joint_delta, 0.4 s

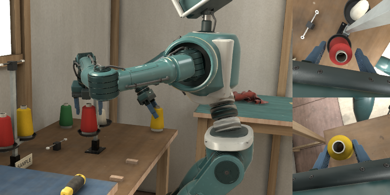R joints 90 63 -116 113 -73 88 -133, 269 -287 83, -58 2 -82, 2 100 1, 54. L joints 77 51 -77 113 90 -77 -15, 434 140 177, 7 -33 -94, -97 -25 2, 74. Torso joints 353. Base. Camera -166 1551 550, 25 -95 -20, -96 -27 4

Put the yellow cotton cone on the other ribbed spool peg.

R559492536530559444743490 L563474548437566419478481 T505
